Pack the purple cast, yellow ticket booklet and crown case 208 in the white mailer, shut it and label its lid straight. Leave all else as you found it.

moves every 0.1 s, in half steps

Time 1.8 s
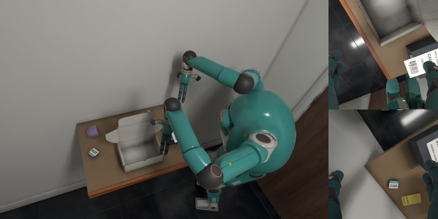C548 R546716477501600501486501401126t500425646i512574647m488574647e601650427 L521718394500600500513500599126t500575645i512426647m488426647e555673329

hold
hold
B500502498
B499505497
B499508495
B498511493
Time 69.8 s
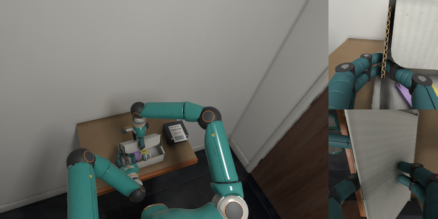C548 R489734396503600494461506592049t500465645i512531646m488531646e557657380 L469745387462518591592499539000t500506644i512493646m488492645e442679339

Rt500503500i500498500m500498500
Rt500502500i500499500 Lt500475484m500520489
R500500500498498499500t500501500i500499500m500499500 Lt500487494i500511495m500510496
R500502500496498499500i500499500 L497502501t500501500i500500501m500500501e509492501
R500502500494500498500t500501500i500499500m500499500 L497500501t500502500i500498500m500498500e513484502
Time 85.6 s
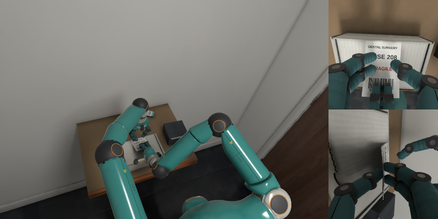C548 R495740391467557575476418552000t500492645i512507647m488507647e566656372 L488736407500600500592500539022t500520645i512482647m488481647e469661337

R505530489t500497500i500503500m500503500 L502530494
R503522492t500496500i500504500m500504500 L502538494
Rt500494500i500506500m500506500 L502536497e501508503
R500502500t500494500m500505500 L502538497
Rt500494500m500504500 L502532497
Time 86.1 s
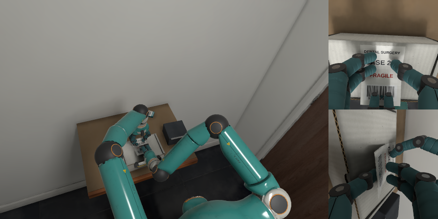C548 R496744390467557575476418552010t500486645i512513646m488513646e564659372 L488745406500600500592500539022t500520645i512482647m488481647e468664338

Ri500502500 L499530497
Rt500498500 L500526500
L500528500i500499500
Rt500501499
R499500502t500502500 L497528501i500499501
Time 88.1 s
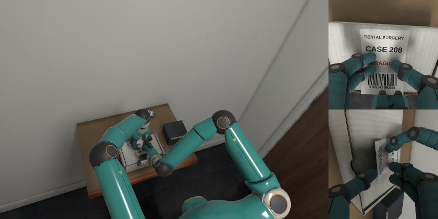C548 R501741387470569566471427562019t500481646i512517647m488517647e570655374 L491745399500600500592500539024t500521645i512480647m488480647e465661335

R565480510473500489500i500504500m500504500e578462528 L511524476
R573478527475500488500t500494500i500506500m500506500 L503524495
R576474537476500489500t500497500i500504500m500504500 Lt500504500i500497500m500497500
R581478545478500490500t500492500i500508500m500508500 L499506497i500497501m500496500
R580474549480500491500t500497500i500504500m500504500e603482516 L501496491t500505501i500496501
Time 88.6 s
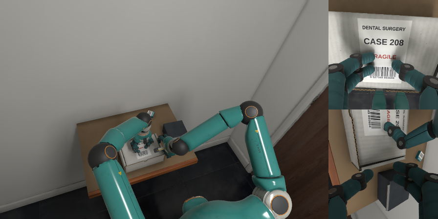C548 R522735395478584550465446576034t500474646i512525647m488525647e595647382 L492746397500600500592500539028t500523645i512479646m488477646e465660334

R577474547480500491500t500492500i500508500m500508500 L511490469t500505501e494476484
R568474539481500492500t500497500i500503500m500503500 L521492447t500502501i500497501m500499500
R551480527486500493500t500494500i500506500m500506500 L518506455t500499500i500499500
R533492520492500494500 L510526478i500501500m500501500
R514498512 L502524494
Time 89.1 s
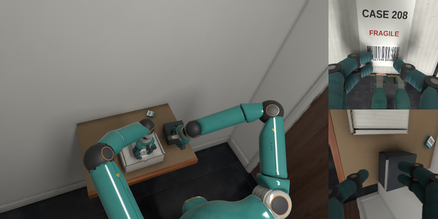C548 R536730403482591539462458582048t500467646i512532647m488532647e614646383 L496746388500600501592500539032t500525645i512475646m488476646e463655330

R504500505498502499500 Lt500502500i500499500m500498500
L498504499t500503500m500498500
L498488499t500504500i500497500m500497500
R499500502 L495474497
L489464495t500504500i500496500m500497500
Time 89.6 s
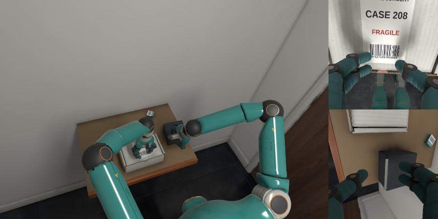C548 R536730403483591538462458583049t500466646i512533647m488533647e615646384 L495743388500600500592500539038t500528645i512473646m488474646e462654329

L473462487t500502500i500498500
L455458482t500502500i500498500m500497500
L434462473
L420470465t500502500i500498500m500497500e456486444
L413474461m500498500e456488439
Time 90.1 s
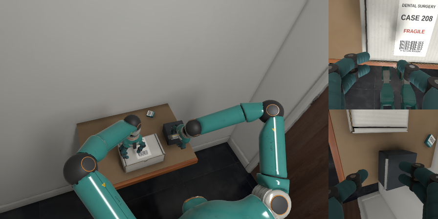C548 R536730403483591538462458583049t500466646i512533647m488533647e615646384 L479733381500600500592500539044t500531645i512470646m488470647e453650318

L414474464t500502500i500497500m500498500
L414476464
L417476466t500502500m500498500
L434480470
L454486479
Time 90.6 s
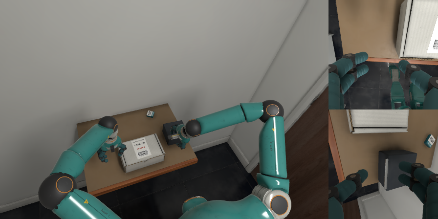C548 R536730403483591538462458583049t500466646i512533647m488533647e615646384 L459727372500600500592500539048t500533645i512468646m488468647e443650302

L477494492
hold
L500500500
L500500500
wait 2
R501502498
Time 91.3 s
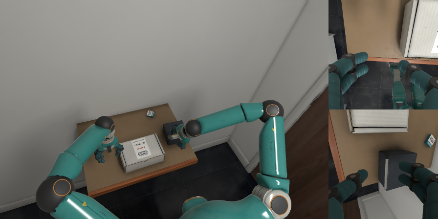C548 R536730403483591538462458583049t500466646i512533647m488533647e615646384 L457726371500600500592500539049t500533645i512468646m488468647e442650300

R501502496
hold
hold
hold
hold
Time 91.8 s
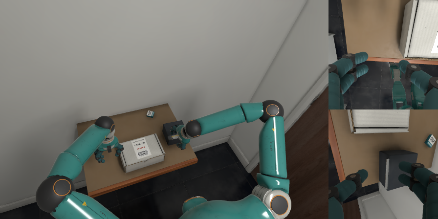C548 R536730403483591538462458583049t500466646i512533647m488533647e615646384 L457726371500600500592500539049t500533645i512468646m488468647e442650300

hold
hold
hold
hold
hold
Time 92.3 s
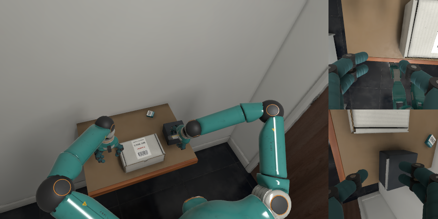C548 R536730403483591538462458583049t500466646i512533647m488533647e615646384 L457726371500600500592500539049t500533645i512468646m488468647e442650300

done
